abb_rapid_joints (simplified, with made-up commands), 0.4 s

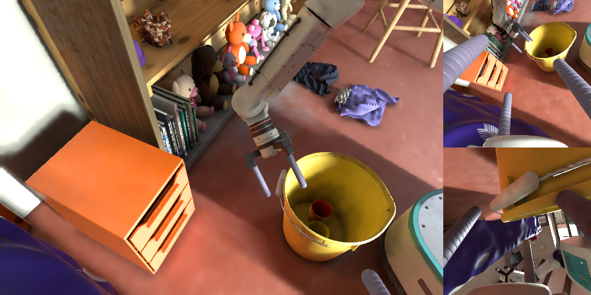R joints 104 51 16 77 27 -83 28, 487 -362 270, -25 77 -58, -73 -54 -41, 116. L joints 130 24 28 100 51 -60 60, 569 -21 558, -16 -88 -44, -93 29 -23, 116. Torso joints 243. Camera 744 -20 940, -13 -60 -79, -97 24 -3
T_ROB_R: MoveAbsJ [103.7,50.9,15.9,77.3,26.6,-82.5,27.7], v10, fine, tool0;
T_ROB_R: g_MoveTo 115.6;
T_ROB_L: MoveAbsJ [130.4,24.0,28.4,99.9,51.4,-59.7,59.9], v10, fine, tool0;
T_ROB_L: g_MoveTo 116.0;
Set_torso [242.8];

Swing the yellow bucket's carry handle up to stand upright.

T_ROB_R: MoveAbsJ [108.5,51.9,13.8,81.2,25.0,-81.2,28.9], v60, fine, tool0;
T_ROB_R: g_MoveTo 116.0;
